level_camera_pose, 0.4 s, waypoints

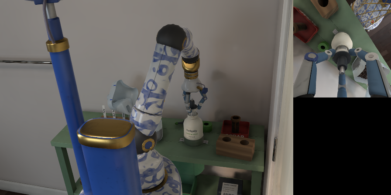R 136 714 1269, 0 100 0, -100 0 0, 39, tips 0 -27 146, 24 14 146, -24 14 146. Base. Camera 900, -4 45 89, 100 10 0
R534679567500600500400500500039t500500500i500500500m500500500 B500500500

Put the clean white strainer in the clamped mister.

R534685567500600500400500499025t500509497i487493495m513491494
